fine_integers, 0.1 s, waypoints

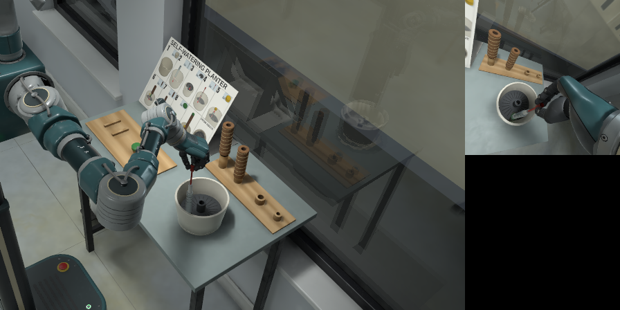R 409 -323 271, 0 1 -100, 91 -42 0, 4, tips 15 36 125, 24 53 126, 6 57 126, -10 41 62, -21 40 57. Base. Camera -267 -1147 1313, 52 52 -68, 77 -62 12
40875,-32304,27118,-26426,-16854,-52,424,1526,3579,12485,2429,5330,12632,631,5676,12577,-977,4097,6213,-2089,3992,5687,0,0,0

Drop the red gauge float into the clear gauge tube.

40758,-32379,23527,-26433,-16921,-114,0,1570,3973,12384,2407,5167,12560,622,5473,12490,-990,4013,6255,-2054,3994,5694,18,22,1
